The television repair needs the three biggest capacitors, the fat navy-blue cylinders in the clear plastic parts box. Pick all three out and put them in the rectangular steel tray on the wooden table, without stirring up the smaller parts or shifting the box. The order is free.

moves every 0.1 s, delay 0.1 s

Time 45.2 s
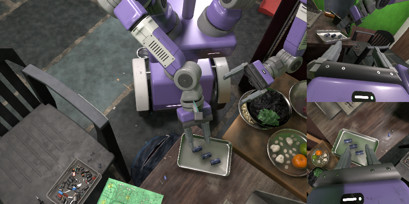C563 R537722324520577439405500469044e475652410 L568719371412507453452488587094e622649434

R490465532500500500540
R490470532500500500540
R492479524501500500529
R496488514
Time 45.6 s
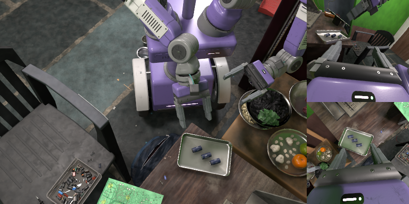C563 R533706337521576439405500469079e471642426 L568719371412507453452488587094e622649434

R499496506
hold
hold
hold
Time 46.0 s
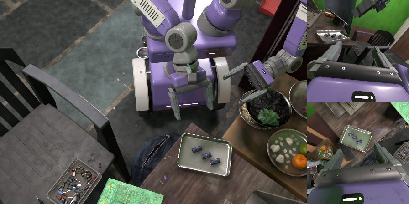C563 R532703341521577439405501468094e471640431 L568719371412507452452488587094e622649434

hold
hold
R499500500
hold
R500500500
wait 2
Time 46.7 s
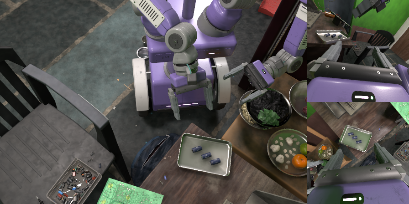C563 R531703341521577439405501468094e471640431 L568719371412507452452488587094e622649434

hold
hold
hold
hold
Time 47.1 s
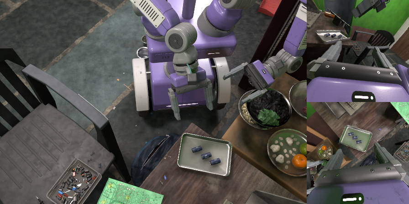C563 R531703341521577439405501468094e471640431 L568719371412507452452488587094e622649434

done
